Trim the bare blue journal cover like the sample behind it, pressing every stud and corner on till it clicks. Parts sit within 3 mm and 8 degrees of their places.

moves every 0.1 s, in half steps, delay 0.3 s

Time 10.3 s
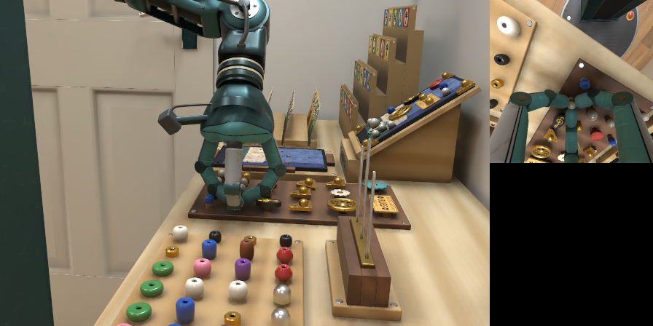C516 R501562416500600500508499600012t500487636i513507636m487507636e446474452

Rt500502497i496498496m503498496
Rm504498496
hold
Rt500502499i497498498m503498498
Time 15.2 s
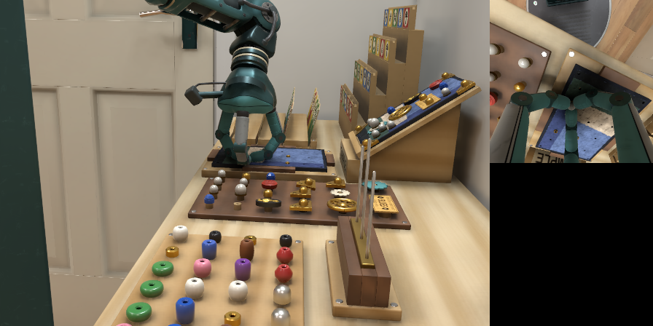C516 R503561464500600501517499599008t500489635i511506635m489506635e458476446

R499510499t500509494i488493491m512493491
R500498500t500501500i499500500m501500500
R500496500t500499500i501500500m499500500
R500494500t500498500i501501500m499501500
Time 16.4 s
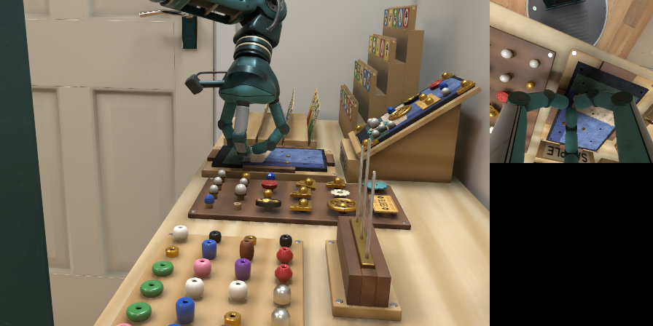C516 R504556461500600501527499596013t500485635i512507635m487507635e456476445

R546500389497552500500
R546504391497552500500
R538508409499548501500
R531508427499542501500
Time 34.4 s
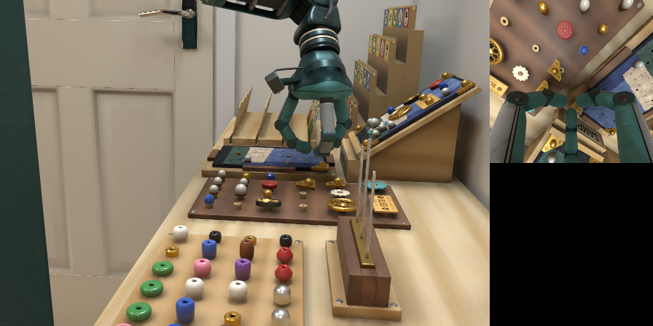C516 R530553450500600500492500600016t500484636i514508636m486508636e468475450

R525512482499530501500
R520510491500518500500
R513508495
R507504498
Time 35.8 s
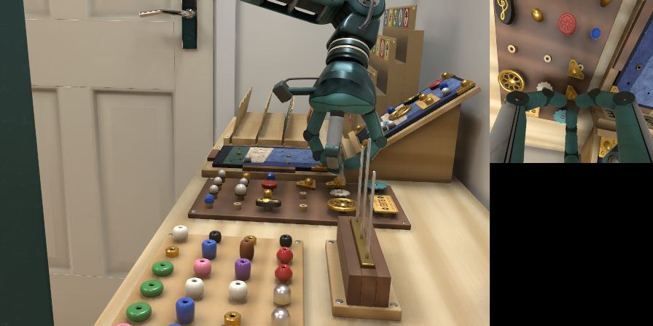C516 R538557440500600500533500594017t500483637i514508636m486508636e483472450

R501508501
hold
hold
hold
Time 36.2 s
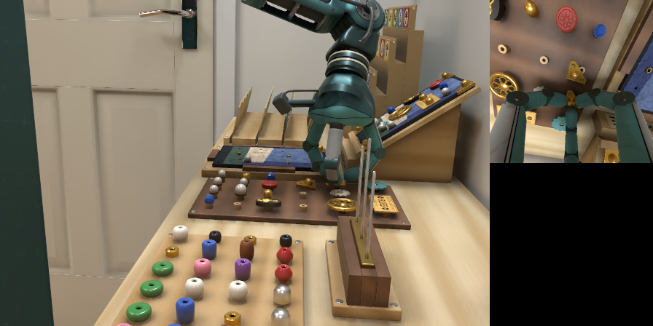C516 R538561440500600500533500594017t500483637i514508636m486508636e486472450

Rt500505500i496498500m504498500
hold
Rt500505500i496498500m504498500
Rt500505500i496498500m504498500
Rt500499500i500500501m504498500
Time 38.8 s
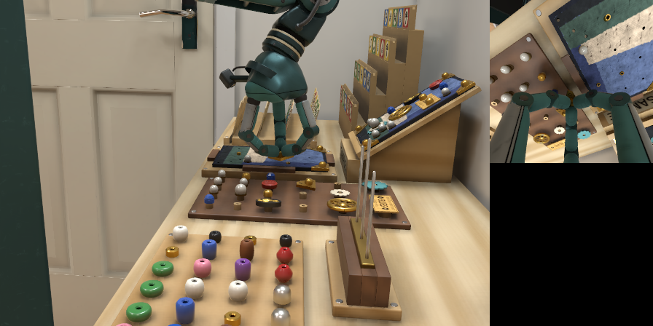C516 R514554451511599502591489539007t500489636i511506636m490506636e461476448

R450508524503558520500
R462508516502546518500
R475508512500532511500
R483508509500520506500
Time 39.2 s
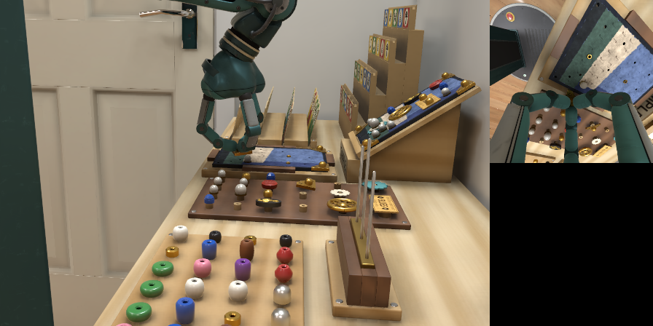C516 R499554458509600501599491490007t500489636i511506636m490506636e449475446

R487508505501510501500
R492506503
hold
hold
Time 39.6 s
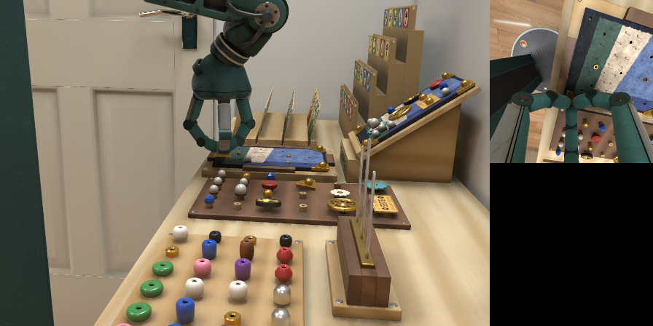C516 R492556461500600500593500464007t500489636i511506636m490506636e448475445

hold
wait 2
R501506501500496500500
R501512501500492500500
R501512501
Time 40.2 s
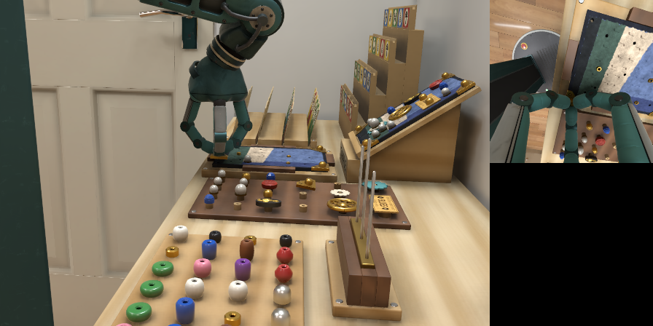C516 R491557462500600500593500463007t500489636i511506636m490506636e447475445

R501508501
R501506501
R500506500
hold
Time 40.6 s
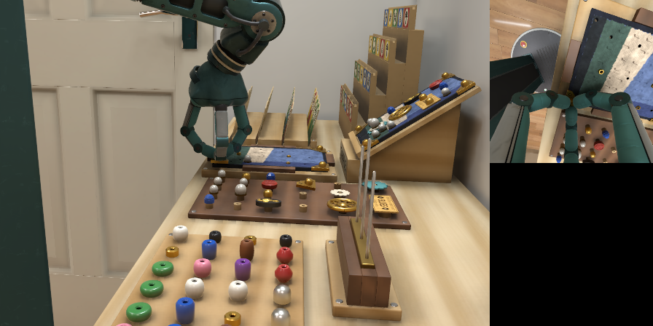C516 R491559462500600500594500466007t500489636i511506636m490506636e448475445

hold
R500500500
hold
hold
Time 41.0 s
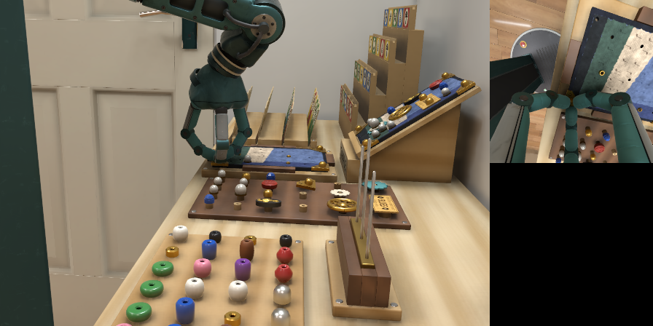C516 R491560462500600500594500466007t500489636i510506636m490506636e448475445

R500502500t500504498i494496496m507496494
R500504500t500508495i488493491m512493489
R500510500t500513491i483490485m518490483
R499516499t500515489i480488482m520489480
R499522499t500516488i478487480m522488478
R497526500t500518485i477487478
R499526499t500518486
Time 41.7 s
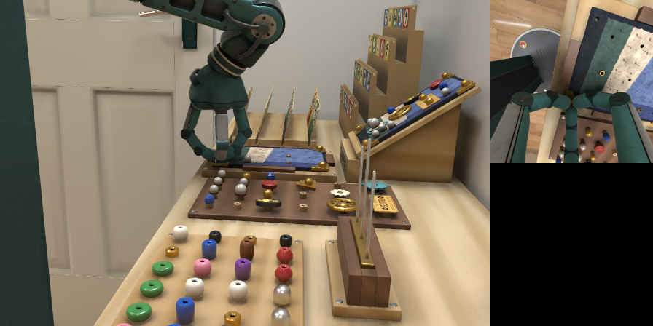C516 R491560462500600501594500466007t500489636i511506636m490506636e449475445

Ri477487479
Rt500518487m522487480
hold
hold
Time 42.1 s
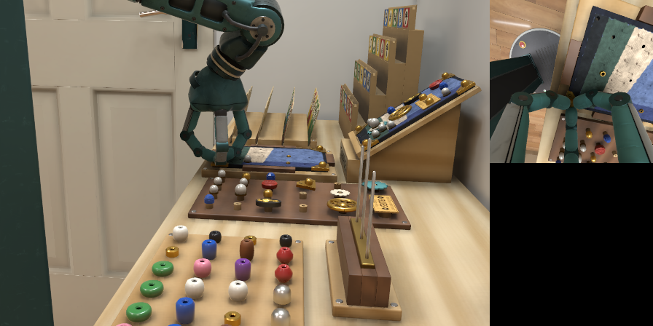C516 R491561462500600501594500466007t500489635i511506635m490506635e449475446

R499510499t500509494i487492491m513493491
R500496500t500500499i499499500m501500500
R500494500t500499500i501500500m499500500
R500494500t500498499
R500490500
R499484499500496500500t500498500i501501500m498501500
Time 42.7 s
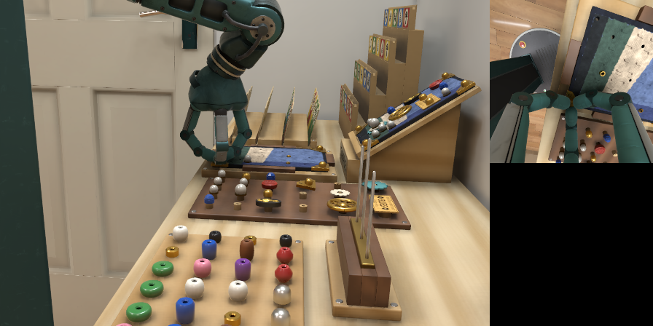C516 R491560462500600501594500466007t500489635i511506635m490506635e448475445

R500480494500484497500t500496502i503502501m496502501
R503482486500468494500m496502501
R504486470500452489500i503502501
R505490457498440484500
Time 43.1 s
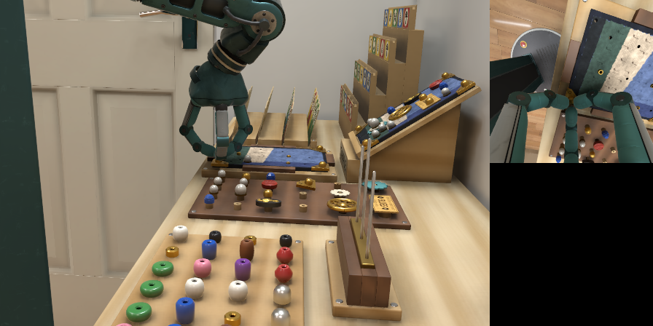C516 R491558462500600500594500467010t500487634i511507635m489506635e448475445

R505494452497434489500t500499500
R506498450494434494500
R509502459493442502500
R508506469493452507500
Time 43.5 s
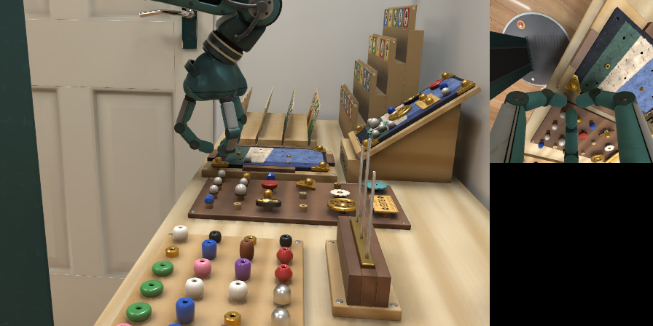C516 R492555456508600502600492499017t500483636i515508636m486508636e444474445

R507506479495464509500
R504506487496476507500m499500500
R501506493497488506500
R500504497499498504500
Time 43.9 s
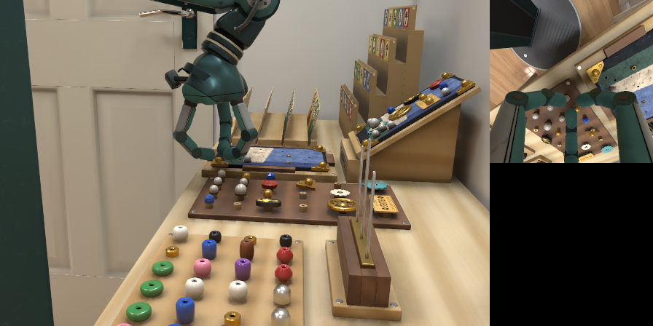C516 R493555447507600502591493542018t500483636i515509636m485508636e444474445

R500502497
hold
hold
hold
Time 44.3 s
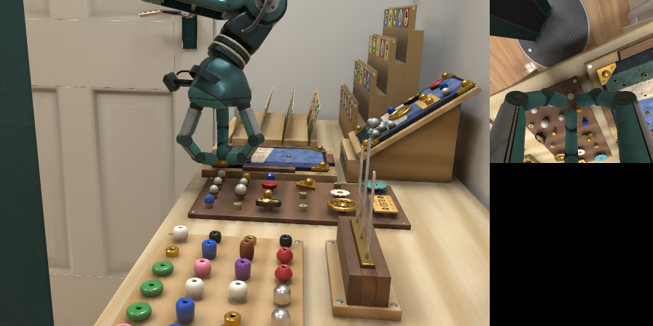C516 R494556445502600501586498552019t500482636i515509636m485509636e446475445

hold
R500512500499500501500
R499522501499500504500
R501524501
R501520501
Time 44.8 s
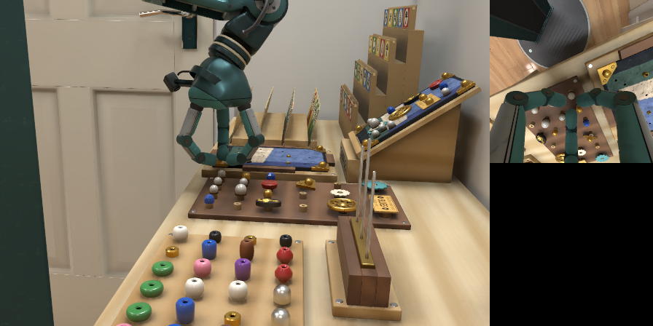C516 R494556445502600500586498551019t500482636i515509636m485509636e447475446

R500514500
R500508500
hold
hold
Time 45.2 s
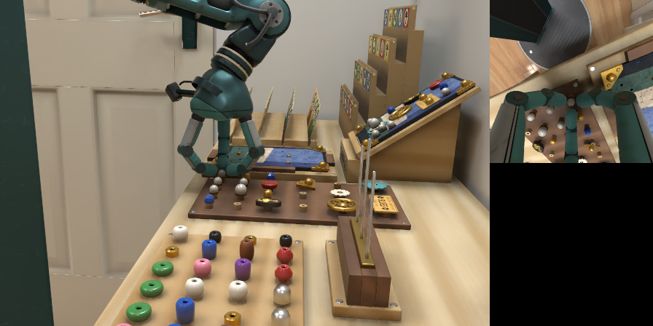C516 R494561445500600500586500551019t500482636i515509636m485509636e450475446

Rt500503500i498499500m502499500
Rt500505500i496498500m504498500
Ri496498500
Rt500504500i496498500m504498500
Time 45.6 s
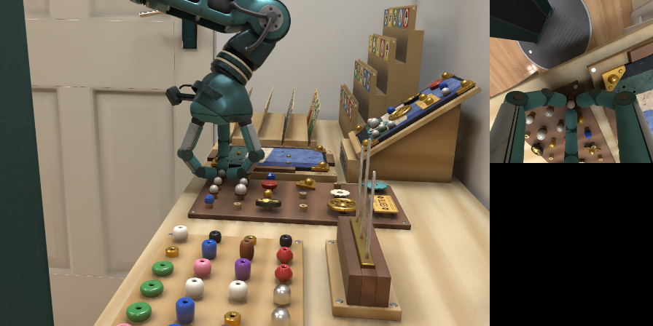C516 R494562445500600500586500551019t500483636i515509636m485509636e450475446

Rt500504500i496498500m504498500
Rt500499500i499500500m504498500
R500502500t500501499i498499498m502499498
Rt500503497i495497496m504498496
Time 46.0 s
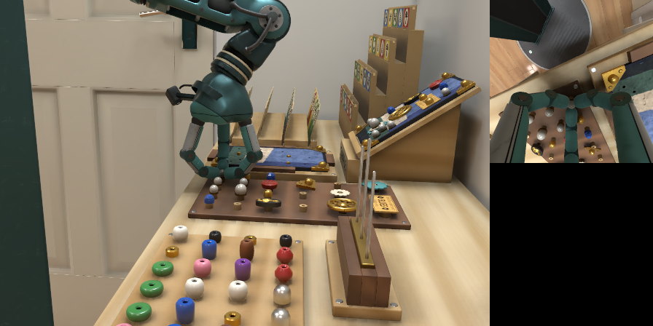C516 R494562445500600500586500551009t500488636i511506637m489506636e450475446

Rt500502498i497498497m502499497
R500500500i497498498m502499498
Rt500501499
hold
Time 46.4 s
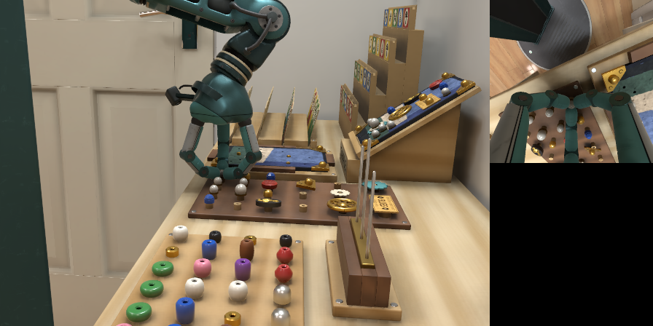C516 R494562445500600500586500551008t500488636i511506636m490506636e450475446

hold
R500496500
R500490500
R500484500
R501482501t500502499i497498498
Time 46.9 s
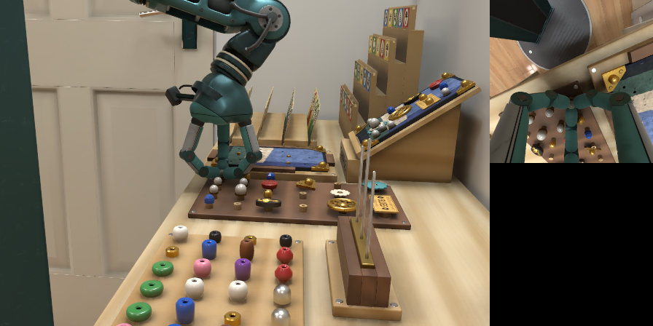C516 R494562445500600500586500551008t500488636i511506636m489506636e450475446

R514480508500488497500i497498498m503498498
R531476516501474496500
R560478530501464496500
R584484542500458500500
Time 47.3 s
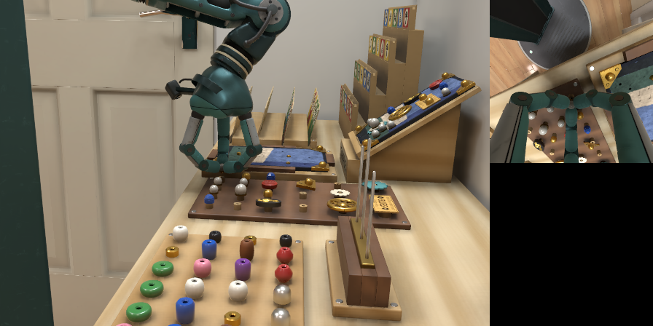C516 R494559445500600500586500551008t500488636i511506636m489506636e449475446

R596492550500456503500
R596500550499460504500
R582506542499464501500
R566508532500466500500
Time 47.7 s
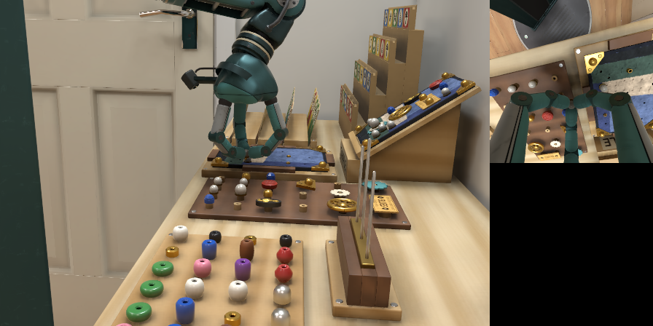C516 R505554451502600501571498570008t500488636i511506636m489506636e457476447

R543510522500474500500i496497497
R527510515500484500500i496497497
R514508508501492499500i496497497
R507506504i496497497
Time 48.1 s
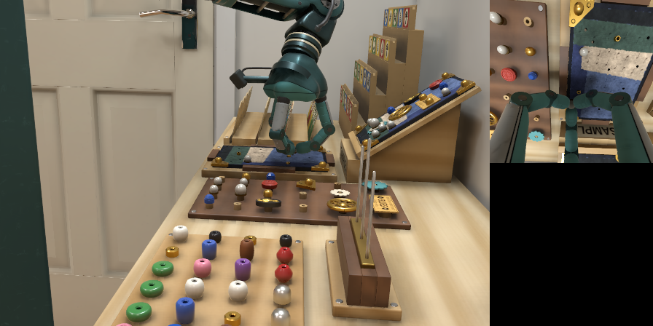C516 R523555460500600500548500588008t500488636i511506636m489506636e474474453

hold
hold
hold
hold
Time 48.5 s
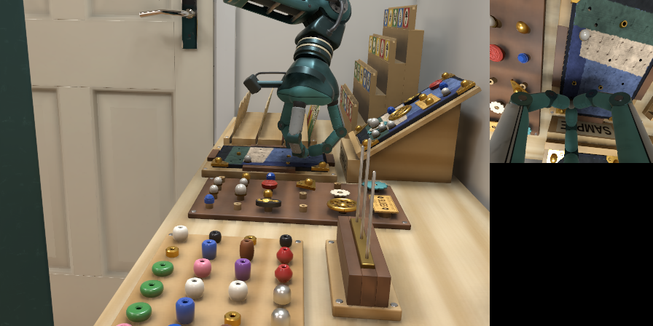C516 R527557463500600500541500591008t500488636i511506636m489506636e478473455

hold
R500506500497500500500
R499512499
R500512500
R500510500
R500508500
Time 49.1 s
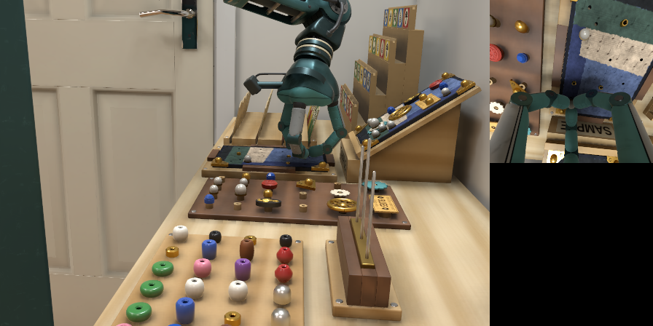C516 R527558463500600500541500591008t500488636i511506636m489506636e479473455

R499506499
hold
hold
R500500500
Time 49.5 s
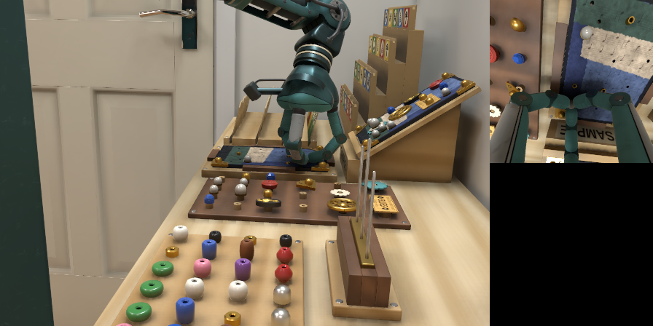C516 R527560463500600499541501591008t500488636i511506636m489506636e480473456

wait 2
R500502500t500506496i491494492m509494493
R500504500t500512492i483489485m516490486
R500508500t500517487i478486478m521487479
R499514499i478486478m522487479
R497522500i478486478
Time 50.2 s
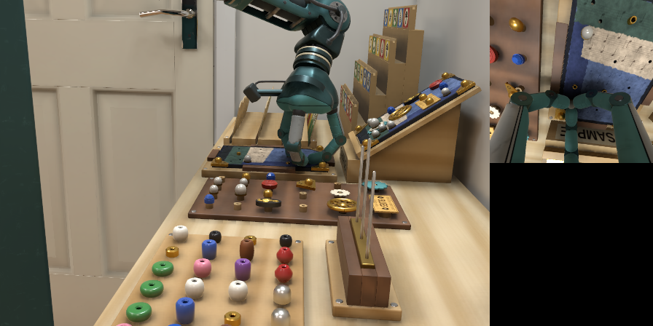C516 R527561462500600499541501591008t500488636i511506636m489506636e480473456

R496526499i478486478m522487479
R496526499t500517487i477487479
hold
hold
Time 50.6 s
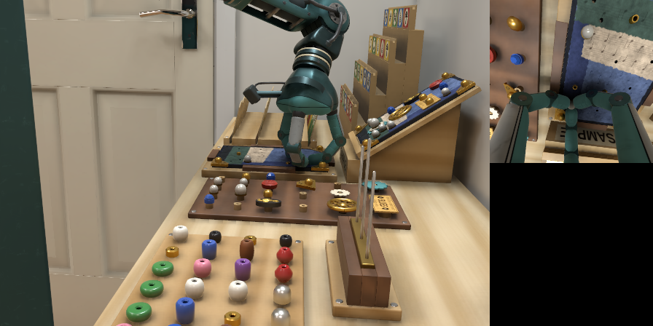C516 R527561462501600499541500591008t500488635i511506635m489506635e481472456

R497510500t500513491i482490486m518490486
R500496500t500505497i493496496m507496496
R500496500t500499500i500500499m500500499
R500494500t500498499i501501499m499501499
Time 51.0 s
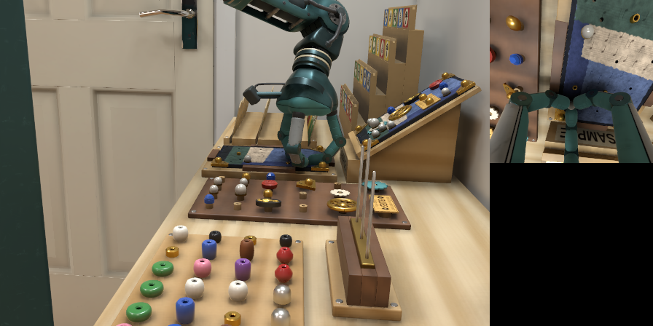C516 R527561462501600500541500591008t500488635i511506635m489506635e481472456

R499488499
R498480496t500500499i499500500m500500501
R500474480t500496501i504502501m496502501
R506468459500498500500t500490501i509505501m491505501
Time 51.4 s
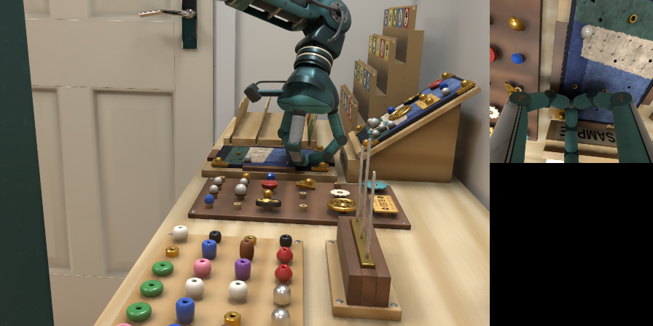C516 R527560463500600499541501591010t500487635i511507635m489506635e480473456

R525470436500488500500t500484503i514508501m486508501
R548478424500478500500t500488502
R568490423500472500500t500494500
R575500430500470500500
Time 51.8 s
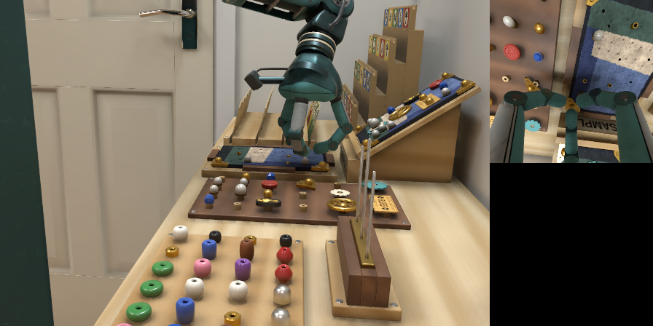C516 R528554456500600500540500592023t500479636i517510636m483510636e477474454

R570508450499472499500
R559514470499476499500
R544516486499482499500
R528514497499488499500
